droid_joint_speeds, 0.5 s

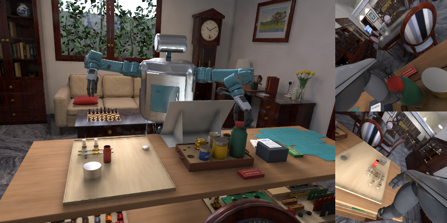R joints 130 81 -107 118 85 -68 28, 468 -360 1093, 0 0 -100, 98 18 0, 67, tips 16 6 124, 24 87 125, 7 88 126. L joints 116 67 -108 95 61 -75 72, 556 463 1031, 0 1 -100, -77 -64 -1, 40, tips 15 -17 124, 24 -72 125, 6 -72 125. Torso joints 296. Base. Camera 1709 270 1391, -95 -15 -28, -17 98 6

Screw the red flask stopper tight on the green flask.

[0.00, 0.00, 0.00, 0.00, 0.00, 0.00, 0.00, 0.30, 0.000, 0.000, 0.000, 0.000, 0.000, 0.000, 0.000, 0.000, 0.000, -0.15, 0.17, 0.19, -0.41, 1.22, 0.60, -2.56, 0.74, 0.000, 0.000, 0.000, 0.000, 0.000, 0.000, 0.000, 0.000, 0.000, 0.000, 0.000, 0.000, 0.000]
